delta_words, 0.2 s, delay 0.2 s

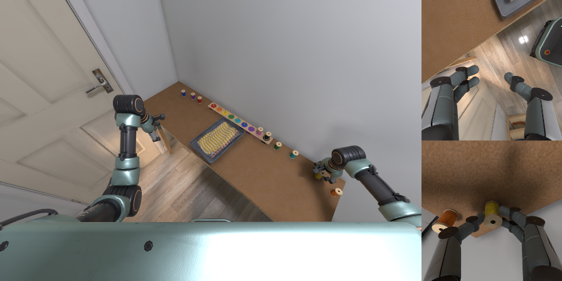R 569 694 257, 25 97 6, -23 0 97, 22, tips 0 -20 145, 12 20 147, -12 20 146. L -264 560 420, 6 97 22, 25 20 -95, 44, tips 0 31 146, 12 -30 146, -12 -30 147. Base. Head 0 56. Camera 732, 0 83 56, 100 0 0

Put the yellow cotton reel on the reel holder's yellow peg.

R up 17 close 15t500508497i500493497m500494498 L right 0t500501500i500500500m500500500 B500500500
